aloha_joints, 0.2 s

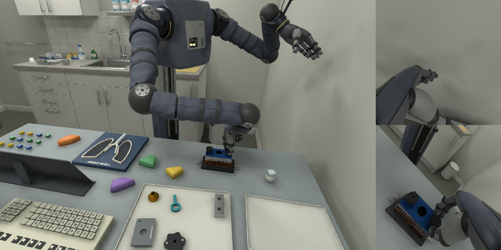R joints 44 36 -61 84 91 -88 -97, 429 -152 85, 0 0 -100, -71 71 0, 25, tips 16 28 124, 24 67 125, 6 68 124, -10 43 56, -22 42 51. L joints 51 38 -36 134 24 -113 125, 531 182 420, 60 -45 -66, -50 -86 13, 96, tips 15 12 123, 21 -106 124, 4 -106 125, -13 -107 122, -28 -104 102. Torso joints 854. Base. Camera 758 -741 535, -60 65 -46, 73 68 0
[0.888, 0.661, -0.632, 2.335, 0.424, -1.971, 2.190, 1.00, 0.015, 0.012, 0.123, 0.021, -0.106, 0.124, 0.004, -0.106, 0.125, -0.013, -0.107, 0.122, -0.028, -0.104, 0.102, 0.764, 0.626, -1.067, 1.474, 1.595, -1.538, -1.688, 0.26, 0.016, 0.028, 0.124, 0.024, 0.067, 0.125, 0.006, 0.068, 0.124, -0.010, 0.043, 0.056, -0.022, 0.042, 0.051, 0.854, 0.000, 0.000, 0.000]

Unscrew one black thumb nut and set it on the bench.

[0.889, 0.661, -0.632, 2.337, 0.424, -1.973, 2.191, 1.00, 0.015, 0.012, 0.123, 0.021, -0.106, 0.124, 0.004, -0.106, 0.125, -0.013, -0.107, 0.122, -0.028, -0.104, 0.102, 0.741, 0.647, -1.046, 1.501, 1.592, -1.492, -1.620, 0.25, 0.015, 0.028, 0.123, 0.024, 0.067, 0.125, 0.006, 0.067, 0.124, -0.010, 0.043, 0.056, -0.021, 0.042, 0.051, 0.854, 0.000, 0.000, 0.000]
